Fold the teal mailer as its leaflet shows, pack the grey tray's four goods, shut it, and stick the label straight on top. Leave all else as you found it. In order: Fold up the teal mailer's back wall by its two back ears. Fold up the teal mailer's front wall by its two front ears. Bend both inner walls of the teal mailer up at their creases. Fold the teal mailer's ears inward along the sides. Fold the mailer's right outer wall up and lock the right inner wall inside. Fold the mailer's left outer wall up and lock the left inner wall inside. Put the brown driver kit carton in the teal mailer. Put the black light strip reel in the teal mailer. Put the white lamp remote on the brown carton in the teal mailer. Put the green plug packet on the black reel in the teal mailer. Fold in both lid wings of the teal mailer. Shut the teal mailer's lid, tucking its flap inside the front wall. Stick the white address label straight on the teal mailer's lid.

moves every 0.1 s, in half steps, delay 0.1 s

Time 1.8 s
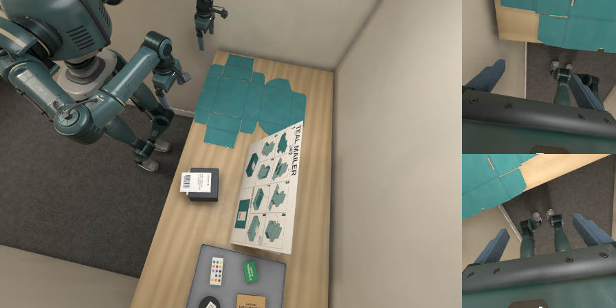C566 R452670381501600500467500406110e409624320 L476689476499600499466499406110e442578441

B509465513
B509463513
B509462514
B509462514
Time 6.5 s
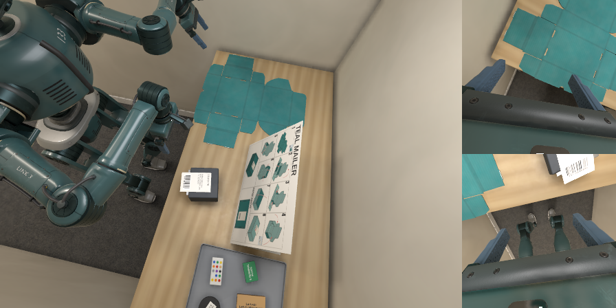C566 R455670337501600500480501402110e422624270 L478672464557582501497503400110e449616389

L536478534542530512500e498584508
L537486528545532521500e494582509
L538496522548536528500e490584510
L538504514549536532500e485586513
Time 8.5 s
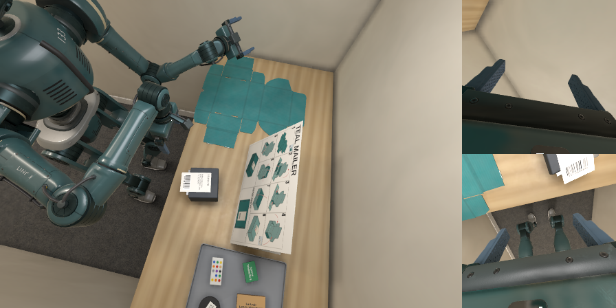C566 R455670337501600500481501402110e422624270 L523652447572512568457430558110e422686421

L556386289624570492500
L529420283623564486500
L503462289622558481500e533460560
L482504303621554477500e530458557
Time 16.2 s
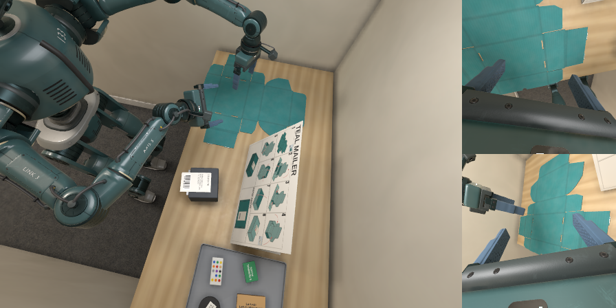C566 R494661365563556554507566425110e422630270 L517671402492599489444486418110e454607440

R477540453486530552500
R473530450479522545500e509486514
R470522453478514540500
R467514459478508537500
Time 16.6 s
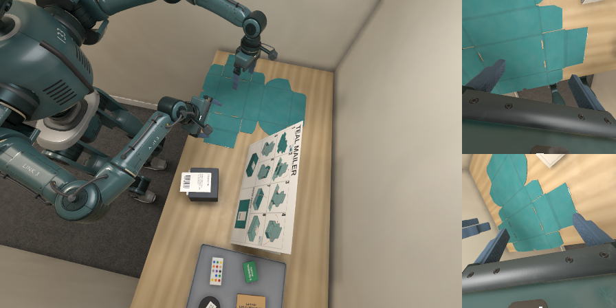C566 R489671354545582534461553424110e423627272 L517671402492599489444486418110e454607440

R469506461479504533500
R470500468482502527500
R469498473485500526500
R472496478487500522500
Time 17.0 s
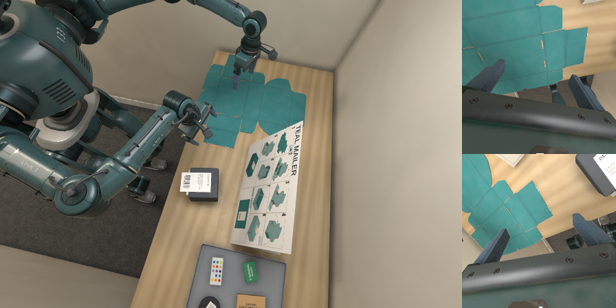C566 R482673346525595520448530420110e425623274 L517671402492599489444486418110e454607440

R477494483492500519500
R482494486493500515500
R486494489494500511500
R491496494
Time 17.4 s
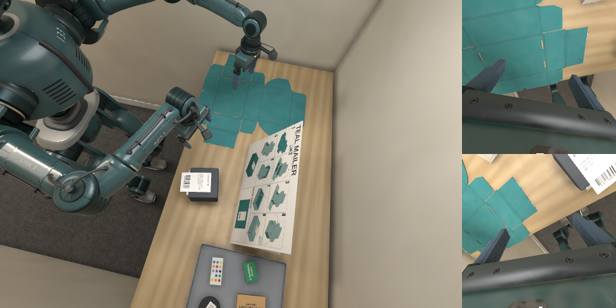C566 R477672342511599513445517419110e426621276 L517671402492599489444486418110e454607440

R496498497500500502500
hold
hold
hold
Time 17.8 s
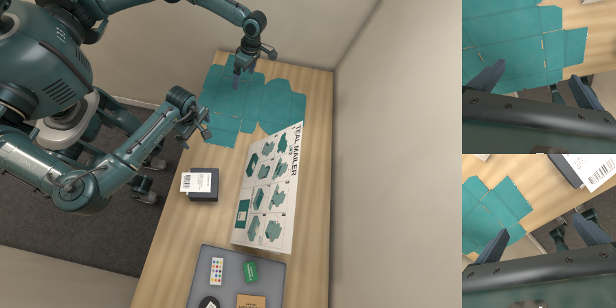C566 R476671342508599512444514418110e426620276 L517671402492599489444486418110e454607440

B504499504
B514497515
R502502500 L502502500 B528495530
R504504501500500502500 B541494544
B551493555
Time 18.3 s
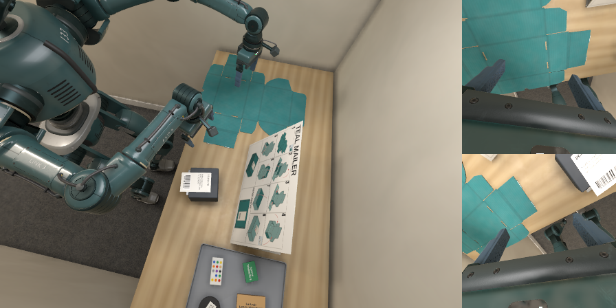C566 R485671346508599512449514415110e443620278 L522671409493599488449486415110e458607444

B558492562
B561491565
B560491564
B556492560
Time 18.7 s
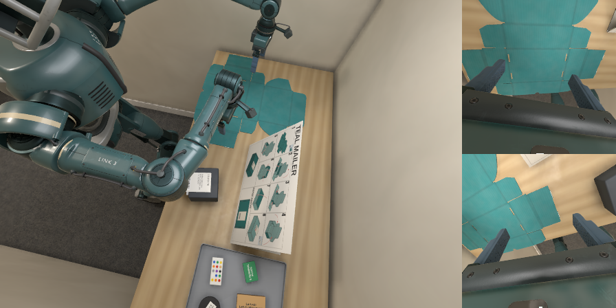C566 R508671360505599513463514408110e473621285 L535671428495599487463486408110e465607451

B548493551
B536495539
B522497525
B509499511
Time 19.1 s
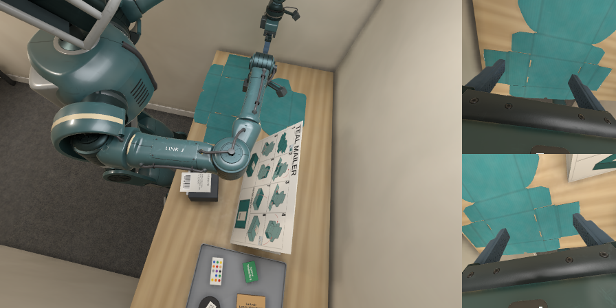C566 R528671377503599513478514403110e505620298 L545671449497599486478486403110e471607461

hold
hold
hold
hold
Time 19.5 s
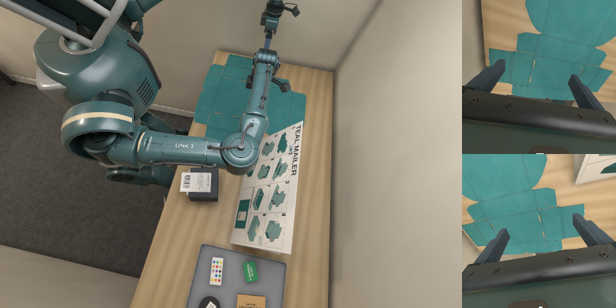C566 R529671380503599514480514403110e508620300 L544671452497599486480486403110e472607462

hold
hold
hold
R500508500e500508500 L500508500e500508500
R500520500e500520500 L500522500e500520500
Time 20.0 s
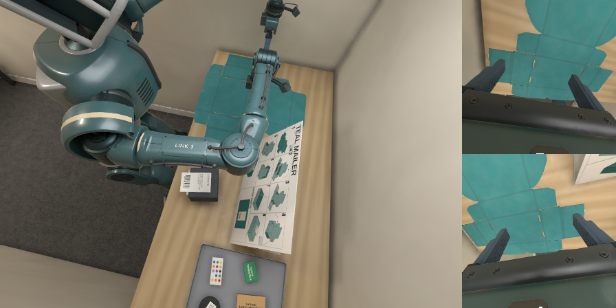C566 R530671380503599514480514403110e508620300 L545671452497599486480486403110e472607462

R500536500e500534500 L500536500e500534500
R500546500e500544500 L500546500e500544500
R500554500e500550500 L500554500e500550500
R500550500e500548500 L500550500e500548500
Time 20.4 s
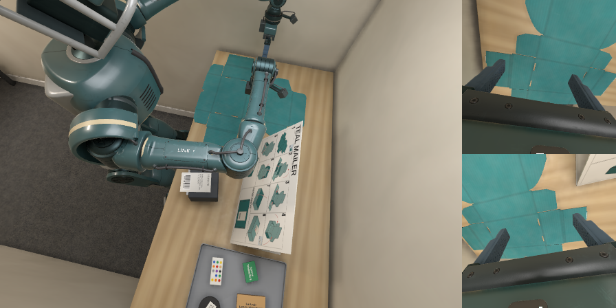C566 R530680380503599514480514403110e509627300 L545680452497599486480486403110e472613462

R500548500e500546500 L500546500e500546500
R500546500e500546500 L500544500e500546500
R500544500e500546500 L500546500e500546500
R500546500e500546500 L500548500e500548500
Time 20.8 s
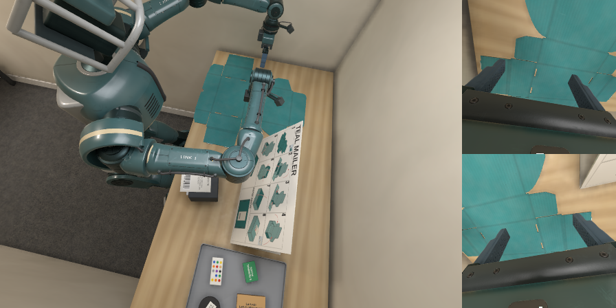C566 R530691380503599514480514403110e509640300 L545691452497599486480486403110e472626462

R500544500e500546500 L500544500e500546500
R500544500e500546500 L500544500e500546500
R500540500e500542500 L500538500e500542500
R500526500e500532500 L500526500e500532500
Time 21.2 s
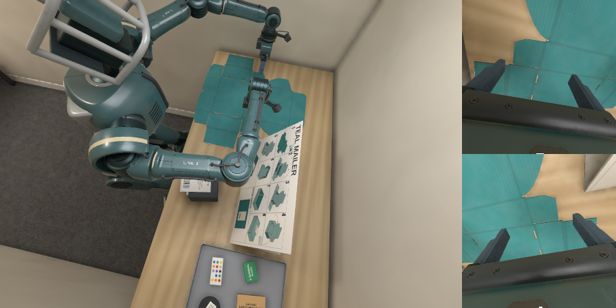C566 R530700380503599514480514403110e509648300 L545700452497599486480486403110e472634462

R500512500 L500512500
R500502500
hold
hold
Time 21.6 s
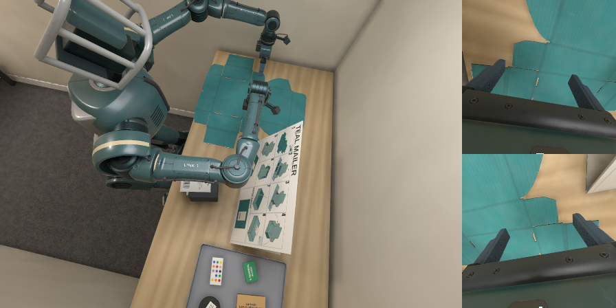C566 R530702380503599514480514403110e509652300 L545702452497599486480486403110e472638462

hold
R494540476500500500460 L509536536500500500460
R490578455500502500460 L517572567500500500460
R495588464500502500460 L514586554500500500460
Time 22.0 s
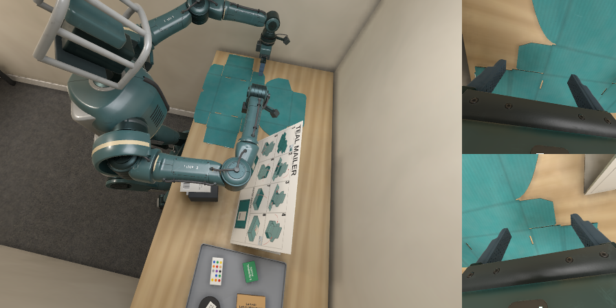C566 R529708376503599513480514403099e508653298 L546707457497599486480486403103e472640462

R498568487500500500460 L506570520500502500460
R498536500500500500460 L501540504500502500460
R500514500500500500463 L502516500500500500460
hold
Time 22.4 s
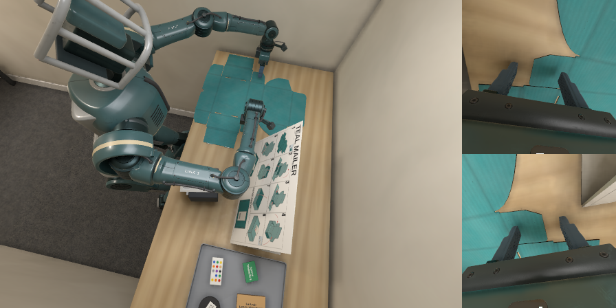C566 R528720374503599514479514403059e507661294 L547719462497599486479486403063e476651458

hold
hold
hold
hold
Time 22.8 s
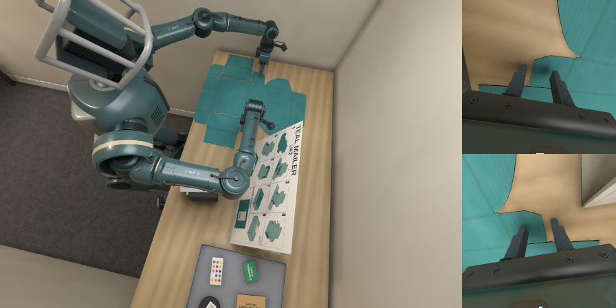C566 R529720374503599514479514403040e507661294 L547719462497599486480486403041e476651458

R500504502 L500506498
R501516504 L498516498
R501522504 L499520496
R501514504 L499514496
R501512504 L501510496
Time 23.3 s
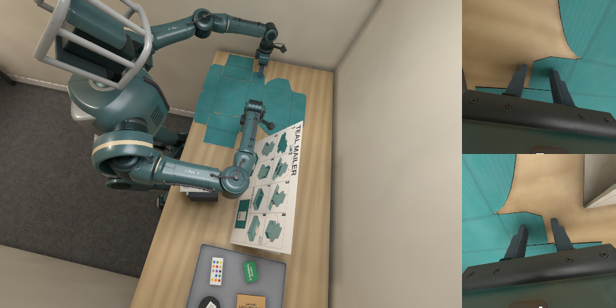C566 R529721374503599513479514403040e507662294 L547722461497599486480486403041e476653458

R503510507 L500508498
R502506509 L499508496
R504504513 L498506489500500500500
R505502517 L497506485
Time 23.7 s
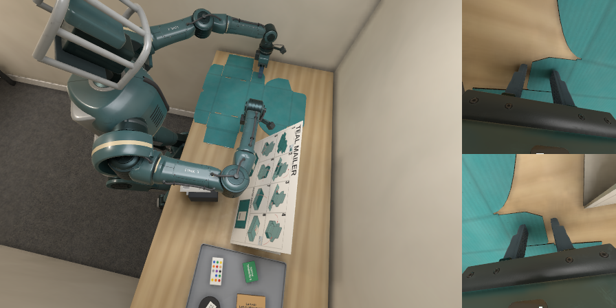C566 R529721374503599512479512403041e507661295 L547722460497599487480486403041e476653458

R505500517 L497504483
R503500515 L497504483
hold
hold
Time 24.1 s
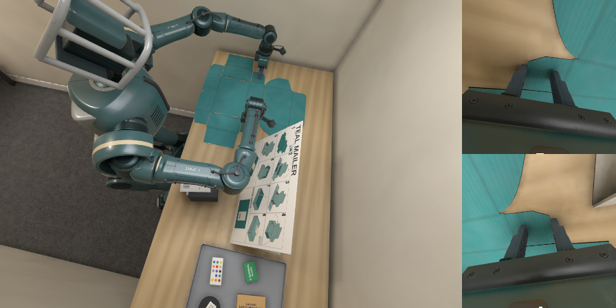C566 R529721377503599513479513403041e508662298 L546722459498599488480487403042e475651460

hold
R497500504502496498500 L490504490498500502500
R492500498502492500500 L472504488498496502500
R487500495502490500500 L458502488496492501500
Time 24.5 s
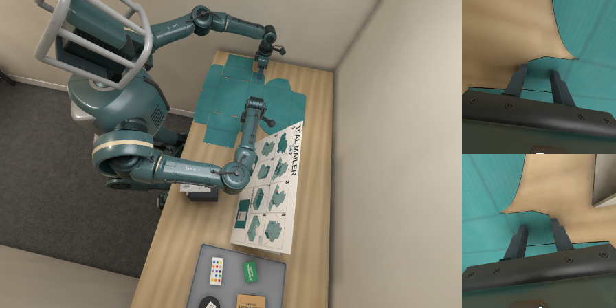C566 R529721377503599513481513403041e508662297 L545722459498599488480488403042e472650463

R484500497502490500500 L453502489496490501500
R484502497504490501500 L453504489498490502500
R484502497504490501500 L454504487498490502500
R484502497502490500500 L452504486496490501500
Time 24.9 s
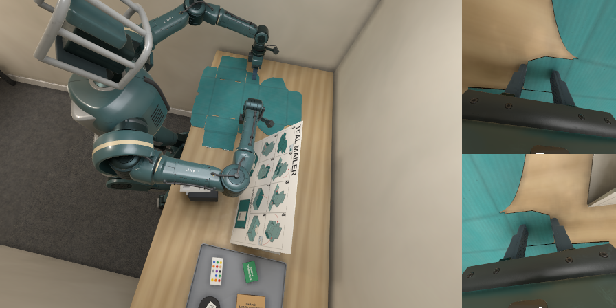C566 R527721375502599513487513402040e507662295 L538722458499599488487488402042e466646471

R482502497502490500500 L454504487495490503500
R482502497502490500500 L454504487497490504500
R482502498502490500500 L452504486497490504500
R482502498502490500500 L452502486496490501500
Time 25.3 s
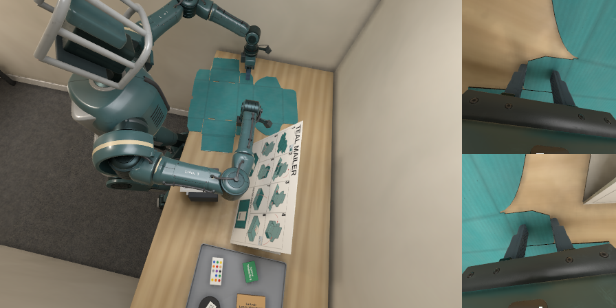C566 R524721373501599513494513401040e507662293 L529722457500599488494488401042e459644478

R482502498504490503500 L454502487496490501500
R484502499504492503500 L462502486495492503500
hold
hold
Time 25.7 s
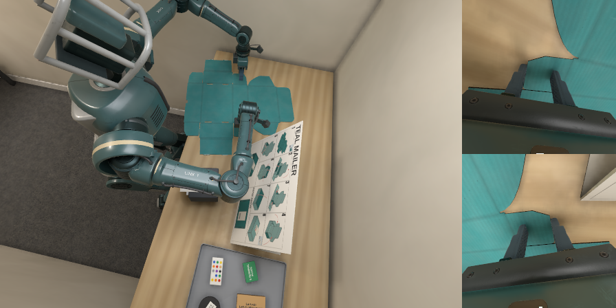C566 R521721372500599513501513401041e507662291 L520722456501599487501487401042e452642483

L497502493498500502500
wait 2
R497498505 L499498494
R497492505 L499494494
R498484508502500500500 L501486494
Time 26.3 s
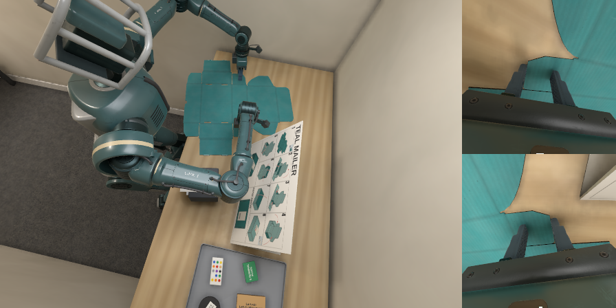C566 R521721372500599513501513401041e507662291 L519722456500599487501487401042e451642483

R498480508 L501480494
R500476510 L500476490
R500474510 L500476488
R500474512 L501476486
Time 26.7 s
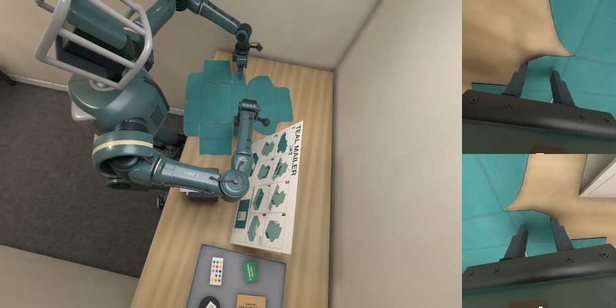C566 R521717372500599513501513401041e507660292 L519718455500599487501487401042e451641483

R498480510 L500480488
R499496494 L499496504
R498514477 L499516524
R500534471 L500534531
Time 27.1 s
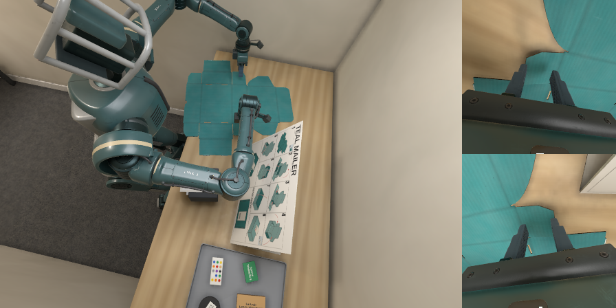C566 R521714373500599514501514401040e507659292 L519715455500599487501487401041e450640483

R500542482 L500542518e504514499
R498530498 L500532500
R500512512 L500512488
R500502520 L500502480
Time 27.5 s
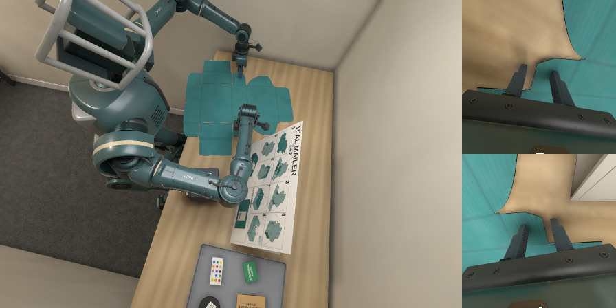C566 R521721369500599514501514401040e506663288 L519722459500599486501486401041e450643484

R500500518 L500500480
R501490515506500501500 L501490484494500501500
R502478511514500501500 L500478490486500499500
R499466516523500498500e495492475 L499468484478500500500
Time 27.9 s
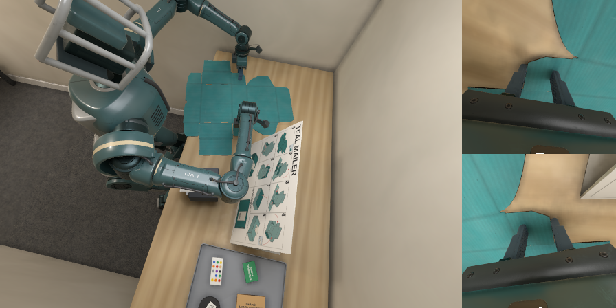C566 R521720372499599514501514401041e506663291 L519721455500599486501486401042e451642483

R500462520529500500500 L500464478472500498500
R500456531531500500500 L502460470469500500500
R503460535530498504486 L503462462469502504486
R502484531522490521500 L504484468476510520500
